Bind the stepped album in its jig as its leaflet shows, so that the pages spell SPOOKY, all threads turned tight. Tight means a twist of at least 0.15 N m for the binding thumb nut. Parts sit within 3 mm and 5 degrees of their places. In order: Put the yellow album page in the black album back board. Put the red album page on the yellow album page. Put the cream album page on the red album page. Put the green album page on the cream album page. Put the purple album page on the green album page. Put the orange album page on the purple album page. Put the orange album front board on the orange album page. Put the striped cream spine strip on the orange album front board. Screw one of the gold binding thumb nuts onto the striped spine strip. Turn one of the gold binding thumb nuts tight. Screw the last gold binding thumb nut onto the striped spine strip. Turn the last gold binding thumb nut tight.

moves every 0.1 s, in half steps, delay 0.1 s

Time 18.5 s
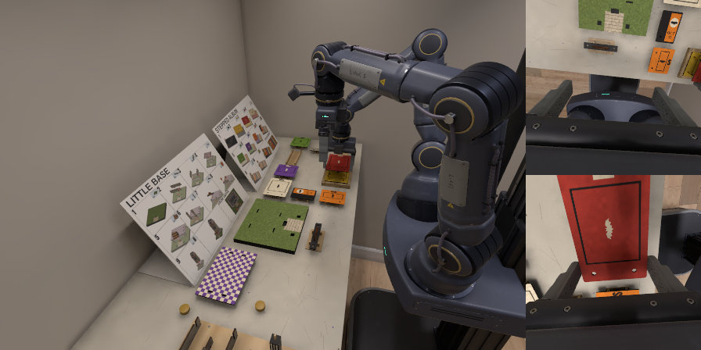C532 R567650493500600500595500468090e629542492 L540591424500600500529500596110e581538357

R501516498
R500514500
R500516500
R501518498
R501520498
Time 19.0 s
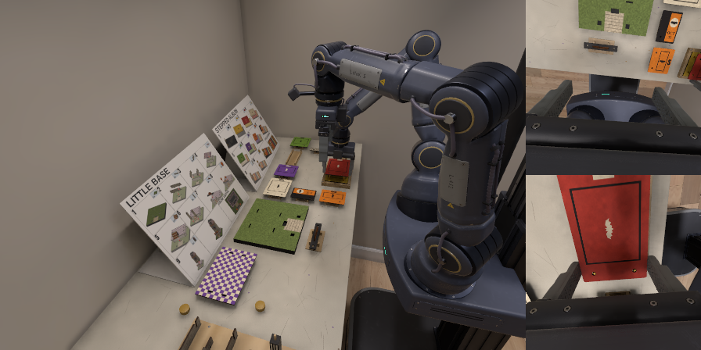C532 R567655493500600500595500468089e625543494 L540591424500600500529500596110e581538357

R501522498
R502524500
R502522500
hold
R501502498
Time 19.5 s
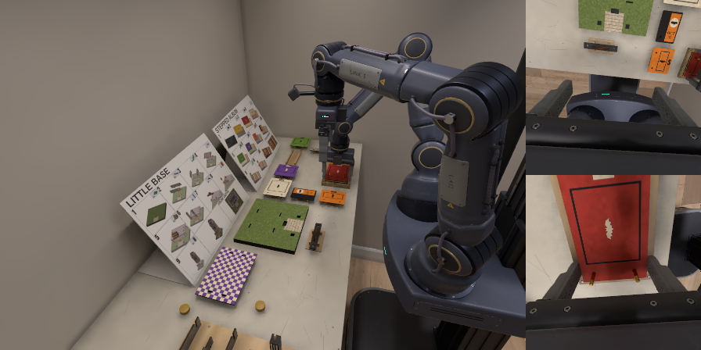C532 R567661493500600500595500468089e620545495 L540591424500600500529500596110e581538357

hold
hold
R501500498500500500510
R501500498500500500509
hold
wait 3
